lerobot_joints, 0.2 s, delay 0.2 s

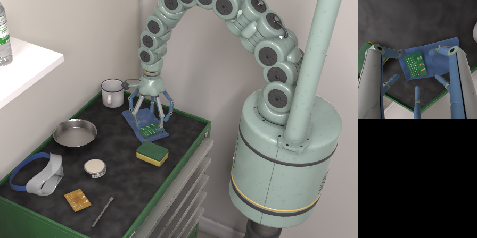R joints 10 19 -2 24 4 10 96, 488 -67 50, 0 0 -100, -28 -96 0, 101, tips 0 -57 191, 54 -17 192, 33 46 192, -33 46 191, -54 -17 191. Torso joints 378. Camera -122 1249 1212, 28 -73 -62, -92 -40 6
{"j1.pos": 9.9, "j2.pos": 18.7, "j3.pos": -1.8, "j4.pos": 23.7, "j5.pos": 4.2, "j6.pos": 9.6, "j7.pos": 96.0, "grip.pos": 55, "thumb_x.pos": 0.0, "thumb_y.pos": -56.9, "thumb_z.pos": 191.1, "index_x.pos": 53.7, "index_y.pos": -17.4, "index_z.pos": 191.7, "middle_x.pos": 33.2, "middle_y.pos": 45.6, "middle_z.pos": 191.6, "ring_x.pos": -33.3, "ring_y.pos": 45.9, "ring_z.pos": 191.2, "little_x.pos": -53.8, "little_y.pos": -17.5, "little_z.pos": 191.2, "t1.pos": 378.3}

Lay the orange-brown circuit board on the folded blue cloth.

{"j1.pos": 9.9, "j2.pos": 17.9, "j3.pos": -1.9, "j4.pos": 23.7, "j5.pos": 4.4, "j6.pos": 10.5, "j7.pos": 96.0, "grip.pos": 56, "thumb_x.pos": 0.0, "thumb_y.pos": -57.2, "thumb_z.pos": 191.1, "index_x.pos": 53.9, "index_y.pos": -17.9, "index_z.pos": 191.7, "middle_x.pos": 33.8, "middle_y.pos": 45.8, "middle_z.pos": 191.6, "ring_x.pos": -33.3, "ring_y.pos": 46.4, "ring_z.pos": 191.2, "little_x.pos": -54.2, "little_y.pos": -17.7, "little_z.pos": 191.2, "t1.pos": 378.2}
